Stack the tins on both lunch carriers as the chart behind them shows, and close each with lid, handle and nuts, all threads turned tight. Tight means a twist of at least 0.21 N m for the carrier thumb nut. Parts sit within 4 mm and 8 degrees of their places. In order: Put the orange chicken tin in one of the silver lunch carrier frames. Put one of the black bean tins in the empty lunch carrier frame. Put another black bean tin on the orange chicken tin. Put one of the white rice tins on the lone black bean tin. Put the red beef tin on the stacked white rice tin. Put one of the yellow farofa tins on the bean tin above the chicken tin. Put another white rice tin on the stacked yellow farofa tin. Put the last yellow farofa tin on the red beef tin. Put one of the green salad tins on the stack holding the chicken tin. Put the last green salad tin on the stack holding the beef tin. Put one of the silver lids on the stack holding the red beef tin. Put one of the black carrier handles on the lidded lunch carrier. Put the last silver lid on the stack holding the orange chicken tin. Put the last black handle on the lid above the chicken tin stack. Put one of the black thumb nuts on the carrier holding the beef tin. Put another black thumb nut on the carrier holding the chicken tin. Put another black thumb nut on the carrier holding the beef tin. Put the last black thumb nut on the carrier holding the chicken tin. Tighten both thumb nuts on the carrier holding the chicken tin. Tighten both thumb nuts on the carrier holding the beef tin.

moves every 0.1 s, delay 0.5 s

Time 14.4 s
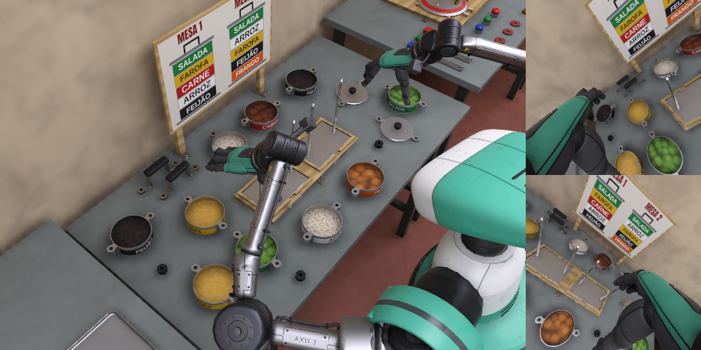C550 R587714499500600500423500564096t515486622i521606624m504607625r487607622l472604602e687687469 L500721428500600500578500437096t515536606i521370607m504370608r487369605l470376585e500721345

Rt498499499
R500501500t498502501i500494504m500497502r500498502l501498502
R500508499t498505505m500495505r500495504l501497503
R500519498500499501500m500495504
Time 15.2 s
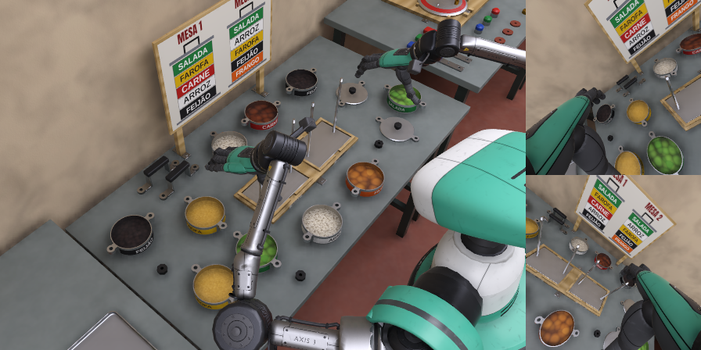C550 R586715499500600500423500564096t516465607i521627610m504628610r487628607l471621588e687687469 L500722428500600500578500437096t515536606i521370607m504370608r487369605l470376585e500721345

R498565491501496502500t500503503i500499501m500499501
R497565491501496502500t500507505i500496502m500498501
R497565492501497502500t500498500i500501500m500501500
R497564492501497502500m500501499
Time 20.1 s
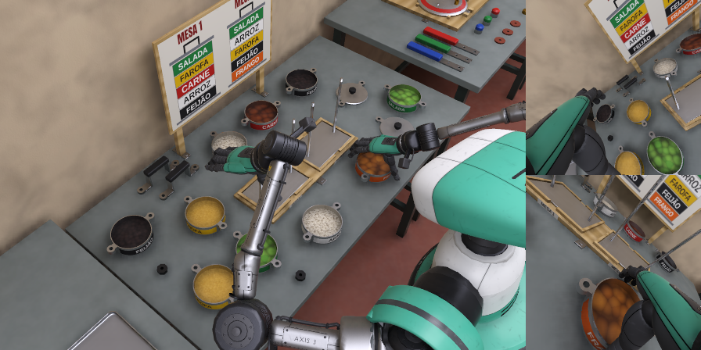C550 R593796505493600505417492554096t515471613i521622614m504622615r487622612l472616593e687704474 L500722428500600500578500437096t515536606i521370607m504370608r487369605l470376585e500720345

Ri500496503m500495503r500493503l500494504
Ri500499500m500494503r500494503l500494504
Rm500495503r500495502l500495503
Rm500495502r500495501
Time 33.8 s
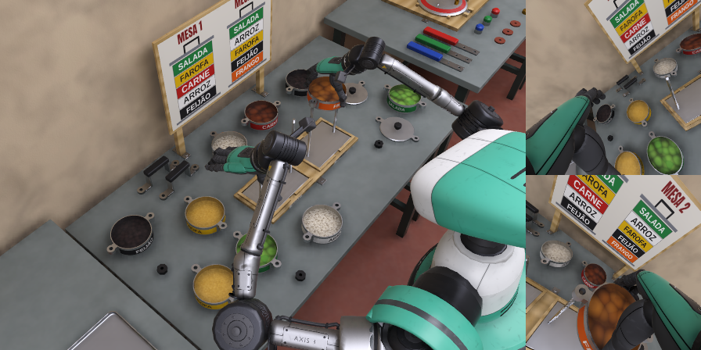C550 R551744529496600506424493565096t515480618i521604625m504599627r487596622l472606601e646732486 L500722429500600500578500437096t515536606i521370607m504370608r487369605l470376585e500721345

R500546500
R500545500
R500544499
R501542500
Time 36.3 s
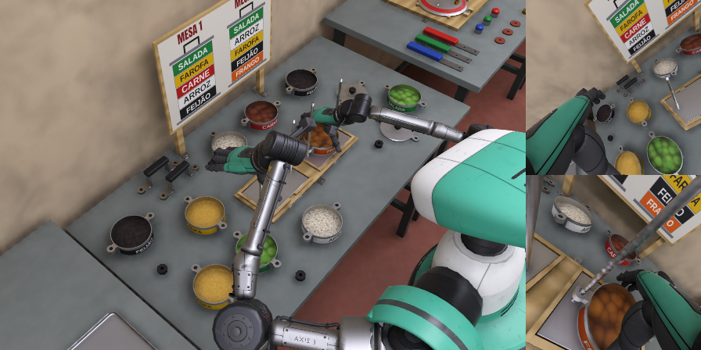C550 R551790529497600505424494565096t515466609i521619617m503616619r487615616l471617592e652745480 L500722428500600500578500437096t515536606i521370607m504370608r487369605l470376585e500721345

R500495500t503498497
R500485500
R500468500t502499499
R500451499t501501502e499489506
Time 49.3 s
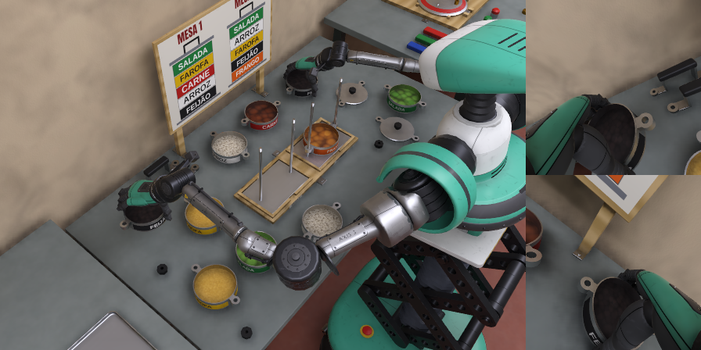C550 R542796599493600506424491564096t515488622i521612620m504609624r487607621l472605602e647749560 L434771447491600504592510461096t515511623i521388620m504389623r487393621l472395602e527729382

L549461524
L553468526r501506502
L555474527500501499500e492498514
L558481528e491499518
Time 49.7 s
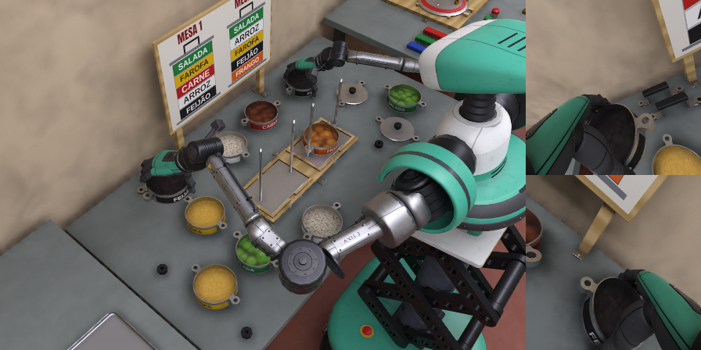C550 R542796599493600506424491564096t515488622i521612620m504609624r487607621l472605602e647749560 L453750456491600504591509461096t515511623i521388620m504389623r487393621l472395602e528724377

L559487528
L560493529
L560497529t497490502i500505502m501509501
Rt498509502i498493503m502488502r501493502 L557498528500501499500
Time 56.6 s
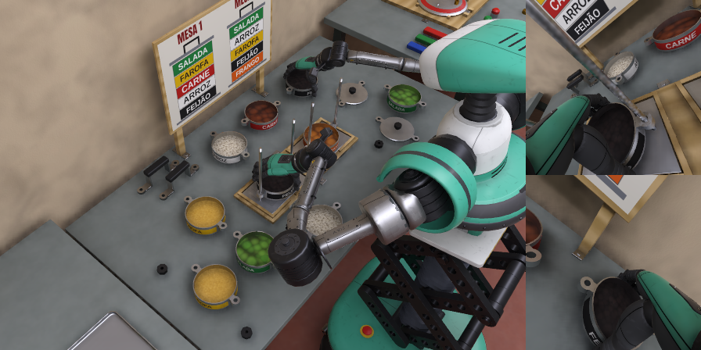C550 R542796599493600506424491564096t515488622i521613620m504609625r488607621l472605602e647749560 L519789486491599504591510460096t516511623i521385618m504387623r487390621l472396602e526738391

Lt498504496i500498498m500499499r500494496
Lt499498500i500499499m500503502l499496496
Ll499496496
Lt501499500i500501501
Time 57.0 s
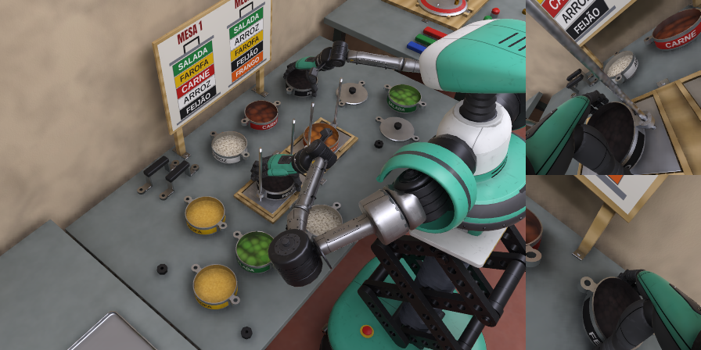C550 R542796599493600506424491564096t515488622i521613620m504609625r487607621l472605602e647749560 L519790486491600504591510460096t516519620i521377612m504380617r487384616l473391599e526738391

Li500502502
Li500503503
Li500504503
Li500504503
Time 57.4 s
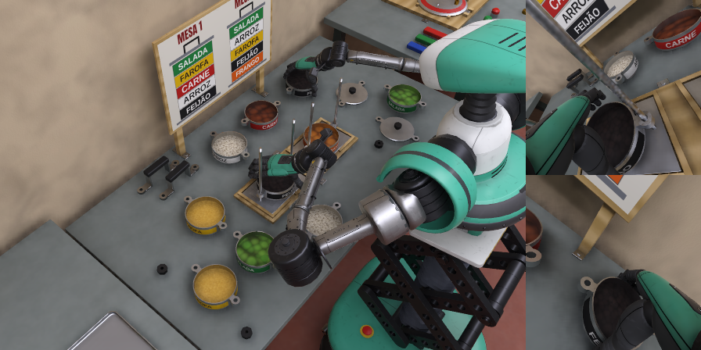C550 R542796599493600506424491564096t515488622i521613620m504609625r487607621l472605602e647749560 L519790486491600504591510460096t514532612i521371607m504374612r488376610l472383592e526738391

R500497500t498510502i498492503
R500488500
R500474496 L500496500
R501456488 L500486500
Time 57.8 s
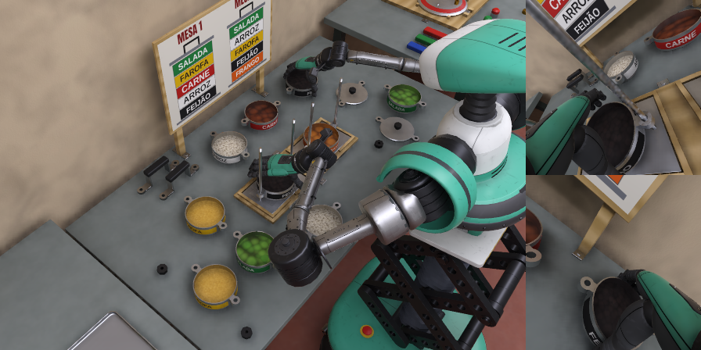C550 R542796599493600506424491564096t515488622i521613620m504609625r487607621l472605602e647749560 L519790486491600504591510460096t515531612i521373609m504375613r488375610l471379589e526738391

R504445478 L499472501500502500500
R506441470 L495455504500506500500
R507442466500499500500 L489447509500513500500
R506444465e499489505 L481455517500521500500
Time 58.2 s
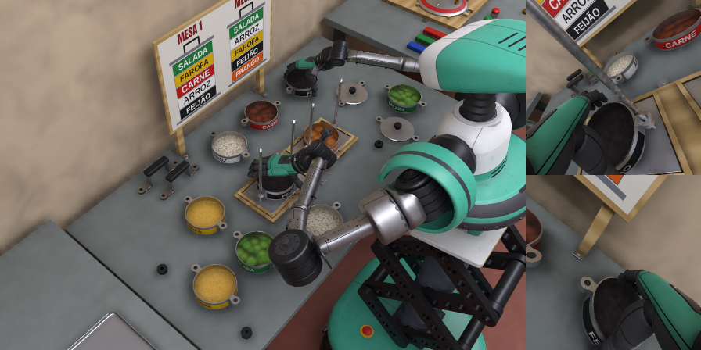C550 R542795599493600505424492564096t516488622i521613620m504609625r487607621l472605602e647748560 L519790486491600504591510460096t515531612i521376612m504375613r488375610l471379589e526738391

R506444465e494489504 L476470522500528500500
R505445463 L473484525501531500500
R506446461 L473493525501531500500
R507450456500499500500 L473500524501531500500e497496507
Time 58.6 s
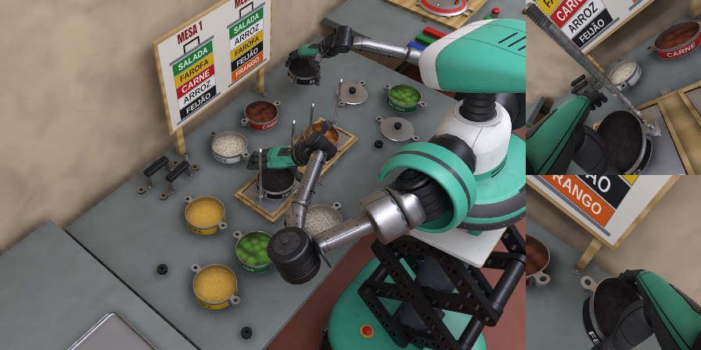C550 R543776592493600505424491564096t516488622i521613620m504609625r487607621l472605602e650743564 L518780487491600504590510457096t515531612i521376612m504375613r488375610l471379589e525735391

R509456451 L474504524501531500500e496499513
R509464445t496510501i500491503 L474507523501531500500e495501519
R510472441499499500500e483479502 L475512523501531500500
R509480437e487466505 L475514523501531500500
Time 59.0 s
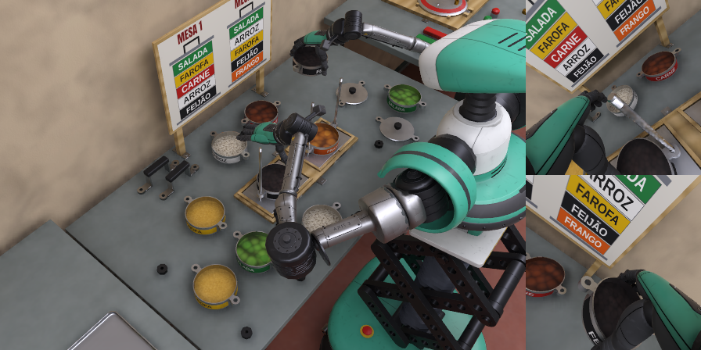C550 R546754578492600505424491564096t516488622i521613620m504609625r487607621l472605602e649738566 L510766495493600506569509429096t515531612i521376612m504375613r488375610l471379589e523729390

R510487439e489460505 L475517523501530500500
R510494445e488464501 L476517523500531501500
R508499457499499499500e489473499 L477519521500530501500
R505503472e493483499 L479517520501527501500
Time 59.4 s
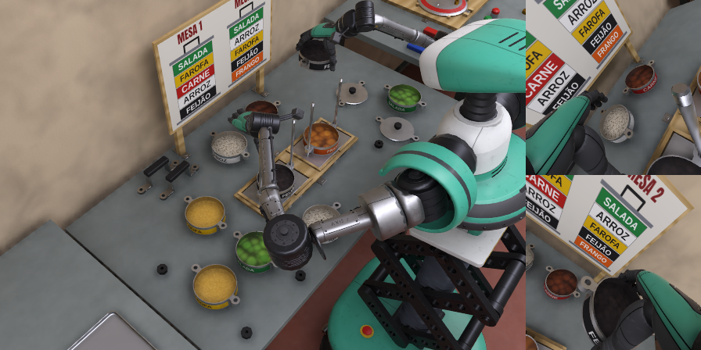C550 R549737559492600506423490564096t516489622i521613620m504609625r487607621l472605602e643733566 L500767505497600508533508406096t515531612i521376612m504375613r488375610l471379589e522728395

R502505486e497491500 L483518516501522501500
R501505495e501494501 L490517510500514502500
R501503498e502495501 L495515504500507502500
R501501499e503496501 L497508499
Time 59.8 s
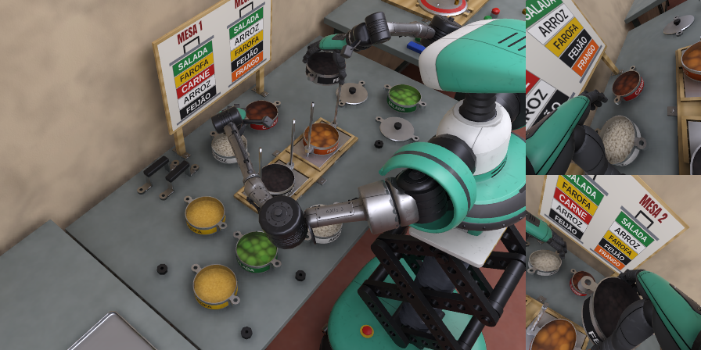C550 R552731536491599506423490563096t516490623i521612620m504609625r487607621l472605602e638720567 L490773514502600508491508401096t515531612i521376612m504375613r488375610l471379589e520731412

hold
hold
hold
hold
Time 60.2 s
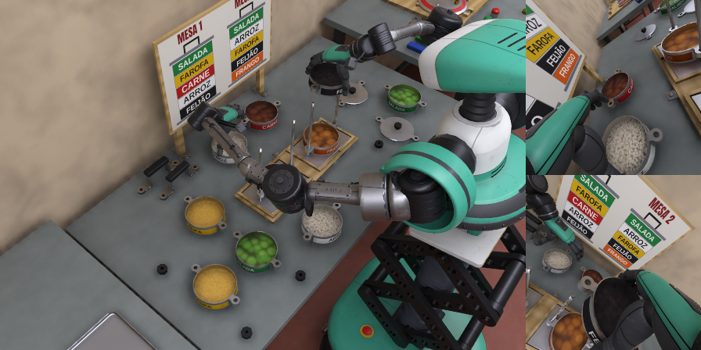C550 R554733529492600505423491563096t516490623i521612620m504609625r487607621l472605602e636715567 L484780521504600508461509409096t515531612i521376612m504375613r488375610l471379589e523731434

L500500500
hold
hold
hold
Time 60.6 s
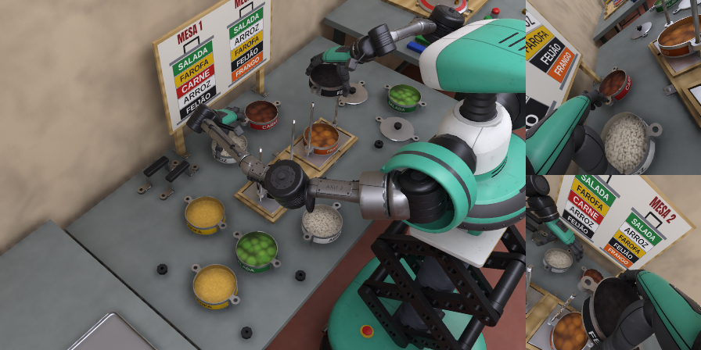C550 R554734528492600505423491563096t516490623i521612620m504609625r487607621l472605602e637714567 L483782521503600508459509409096t515531612i521376612m504375613r488375610l471379589e524731435

L500500500
R500501499 L500502500
R500503499501500500500 L501504500
R500504498 L501506500
R500504499501501500500 L500506500
R500505499 L500506500
R500505499 L500505500
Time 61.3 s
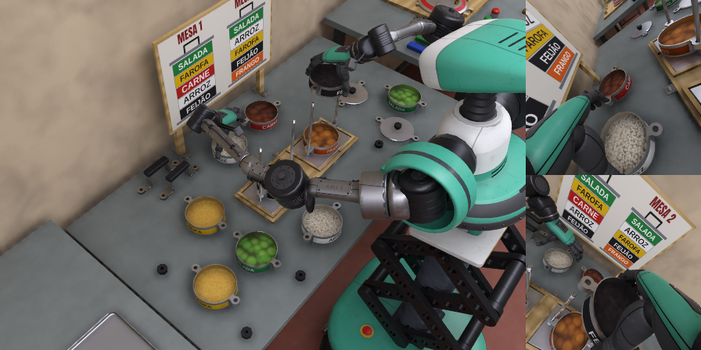C550 R554734528492600505423491563096t516490623i521612620m504609625r487607621l472605602e637714567 L483783521503600508459509409096t515531612i521376612m504375613r488375610l471379589e524732436

R500504499501500500500 L501505499
R500504499 L501505499
R500504499 L500506499
R500504499 L500506500
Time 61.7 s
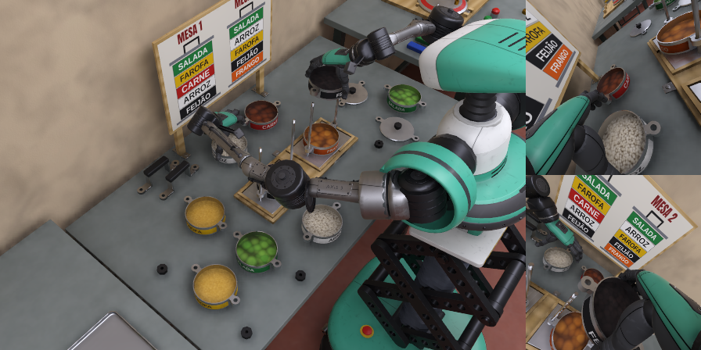C550 R554736528492600506423490563096t516490623i521612620m504609625r487607621l472605602e636714567 L483785521503600508459509409096t515531612i521376612m504375613r488375610l471379589e524732436

R500504500 L500506500
R501504500 L501506500
R501504500 L501506500
R501504500 L501506500
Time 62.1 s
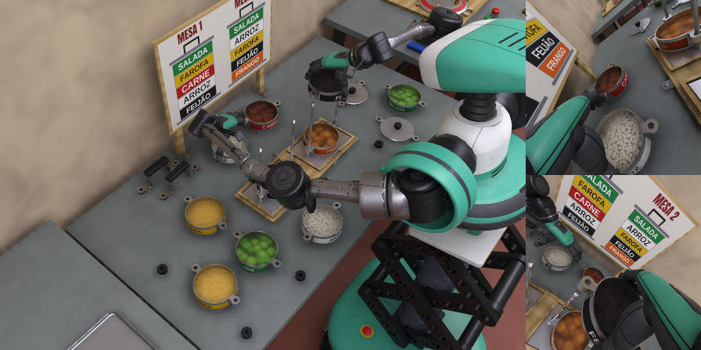C550 R553738528492599507423489563096t516490623i521612620m504609625r487607621l472605602e636715567 L483788521503600508459509409096t515531612i521376612m504375613r488375610l471379589e525733436

R500504500 L500506500
R500504500 L500506500
R500504499 L500505500
R501504499 L500505500
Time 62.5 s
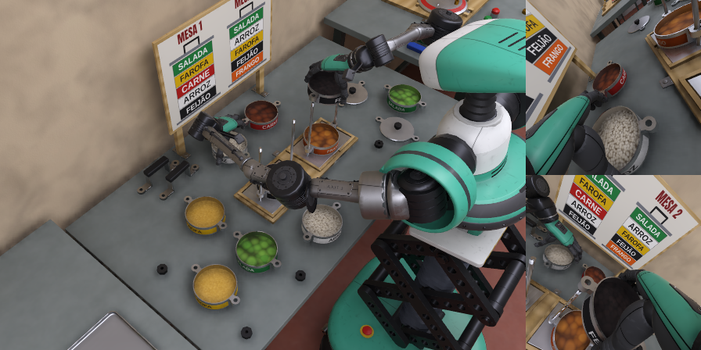C550 R553740528492599507423490563096t516490623i521612620m504609625r487607621l472605602e636716567 L483790521503600508459509409096t515531612i521376612m504375613r488375610l471379589e525734437

R501504499
R501504500
R500504500
R500504500
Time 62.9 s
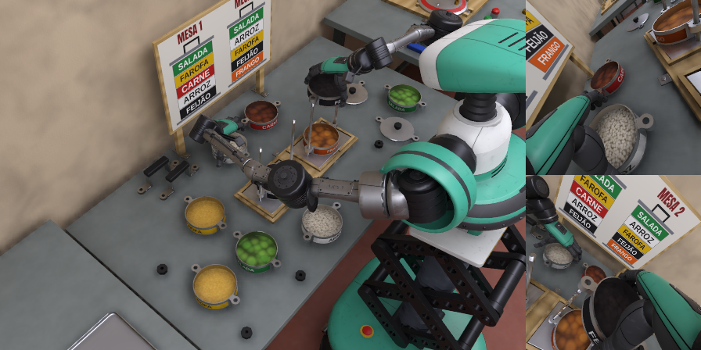C550 R553742528492599507423490563096t516490623i521612620m504609625r487607621l472605602e637717567 L483793521503600508459509409096t515531612i521376612m504375613r488375610l471379589e526735438

hold
hold
hold
R501508500 Lt500497502i500502502m500504503r500504503l501504504
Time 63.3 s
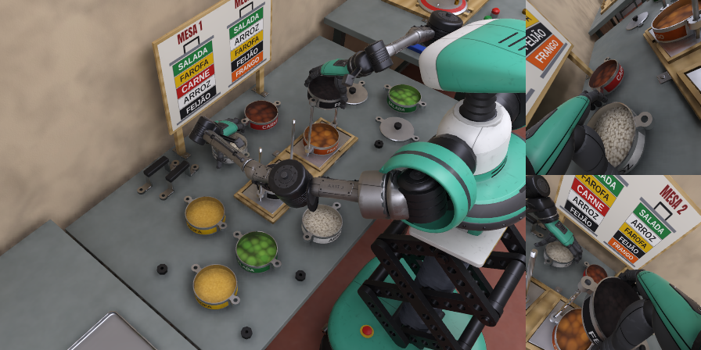C550 R553744528492599507423490563096t516490623i521612620m504609625r487607621l472605602e637718567 L483794521503600508459509409096t515531612i521376612m504375613r488375610l471379589e526735439

R501518500 Lt500496503i500503503m500505504r500505504l501505505
R500532500 Li500504504m500505504r500505504l501505505
R500540500 Lt500498502i500505504m500505504r500505504l500505504
R500546500 Lt500498501i500506504m500505504r500506504l500505504
R501546499 Lt500498501i500507504m500505503r500506504l500505504
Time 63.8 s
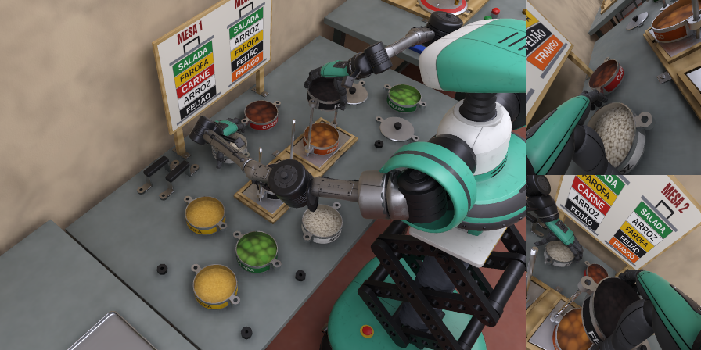C550 R553745528492599507423490563096t516490623i521612620m504609625r487607621l472605602e637718567 L483794521503600508459509409096t515531612i521376612m504375613r488375610l471379589e526735439

R501544499 Lt500497502i500506504m500506504r500506503l500505504
R501541499 Lt500496502i500501501m500506503r500506503l500505504
R500533500 Lt500495503i500500499m500506503r500506503l500504503
R500523500 L500500499t500495503i500499499m500506503l500506504
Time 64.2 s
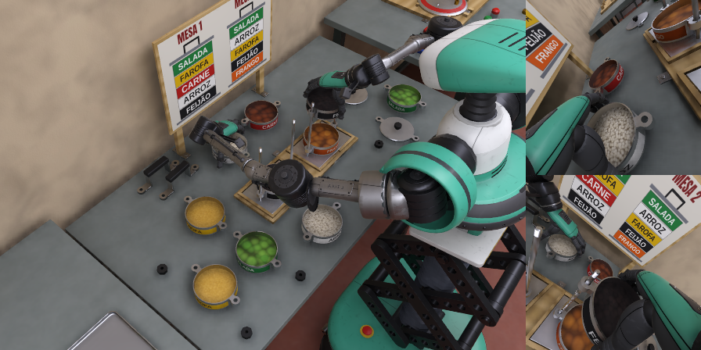C550 R553756528492599507423490563096t516490623i521612620m504609625r487607621l472605602e639723567 L483794521503600508459509409096t515526615i521381616m504381618r488381615l472386595e526735439

R500513500 Lm501500500r500504501
R500507499 Lt500495503m500499499r500505500
R500503499 Li500501500m500502500r500501500l500499499
Lt500492502i500504502m500505502
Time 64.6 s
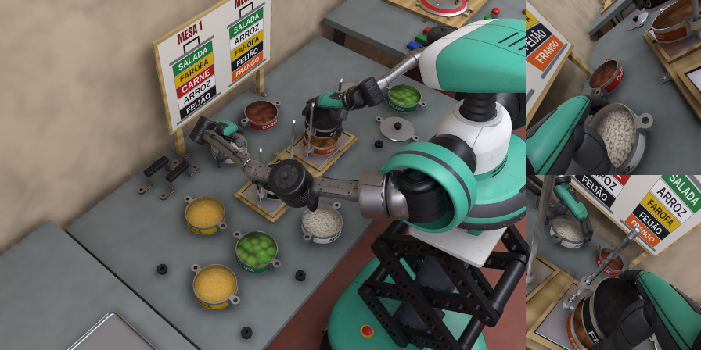C550 R554775528492599507423489563096t516490623i521612620m504609625r487607621l472605602e641730566 L483794521503600508459509409096t515523617i521386620m504388623r488389619l472392600e526735439

Lt500486503i500507503m500507502
Lt500483504i500508503m500509502r500503501
Lm500509501r500505502
Lt499487503i500507503m500511502r500507502l500498499
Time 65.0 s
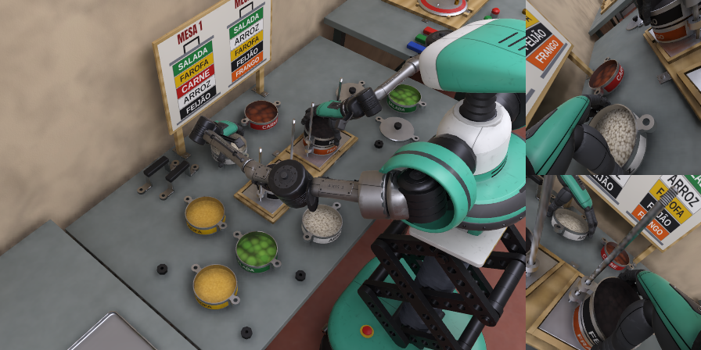C550 R553782528492599507423489563096t516490623i521612620m504609625r487607621l472605602e642733566 L483794521503600508459509409096t515518620i521385619m504390624r488395621l472398604e526735439

Lr501505501
hold
Lt498487502
Rt498504501i500495502m501494501r501497501 L500495500
Rt501500500i500500501m500500501r500500501 L500486500
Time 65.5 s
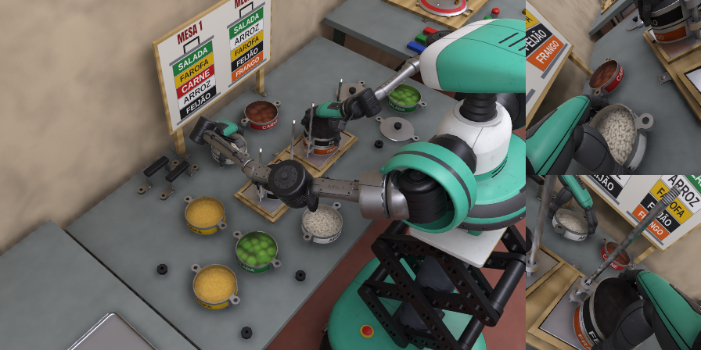C550 R553782528492599507423489563096t516490623i521612620m504609625r487607621l472605602e642733566 L483794521503600508459509409096t516512622i521390621m504391625r487395622l473400604e526735439

Rt500499500i500501500m500501500r500501500l500501499 L502475498499497500500t496489502i499508502m501511501r501506501
Rt499499499i500500499m500501499r500501499l500502499 L506465494500491500500
Rt499498499i500500499m500501498r500501499l500503498 L510460489500485500500
R501493499t499498498i500502498m500502498r500502498l500505497 L515457485500479499500e488491443
R500483500t499491496i499509493m500511492r500510493l500511492 L519456482500474499500
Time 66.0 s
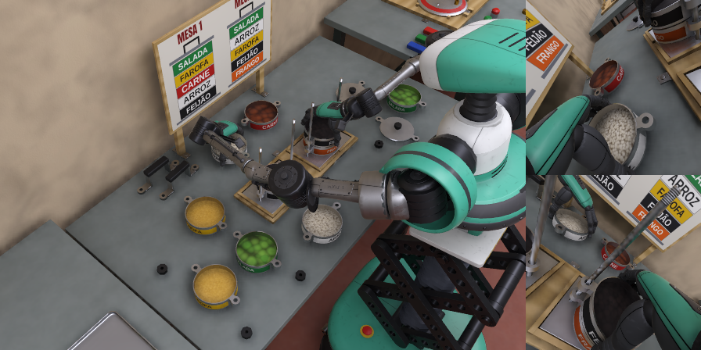C550 R553782528492599507423489563096t516489623i521613620m504610625r487608621l472605602e642733566 L483793521504600508459509409096t516510623i521388621m504391625r487394621l472398603e526735439

R491473506500498500500t502483491i499512491m500513490r500513490l499514489 L522455481501471499500
R480470514500496499500t500486493i500508494m500510492 L523455481501471499500
R465474523500492500500t499493495i500502498m500504496r500506496l499505495 L523455481501471499500
R454482530500489500500t498498498i500498502l499502498 L523456481500470499500t496489502i500509503r501508502
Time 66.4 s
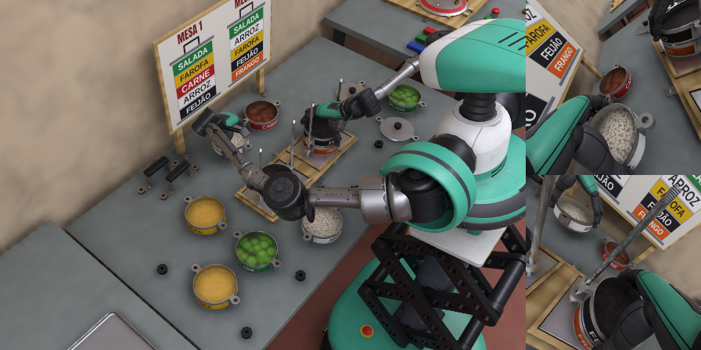C550 R553782528492599507423490563096t516487621i522615618m504612624r487611620l472605602e642733566 L485782519502600508469508405096t516511623i521389620m504390624r487394621l472398603e522734426

R448492534499488500500i500498502 L522457481499470499500
R446499535499487501500l500501499 L522457481499470499500
R447509535500487501500 L522459480500470499500
R449518533500486501500 L523461478500470500500
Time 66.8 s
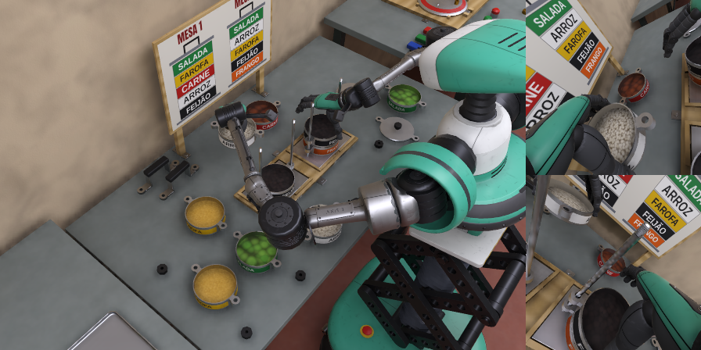C550 R550774530493599507421490561096t517471614i521626610m504624615r487623611l472618591e640729566 L492764511499600509507509401096t516511623i521388620m504390624r487393621l472398603e520728405

R457527528500488501500 L524465477499470500500e498483503
R466532522500490501500e479515484 L526469476499470500500t496489502
R480529514500493501500e487515488 L526476477499473500500
R491524506e494512493 L524485479498478499500
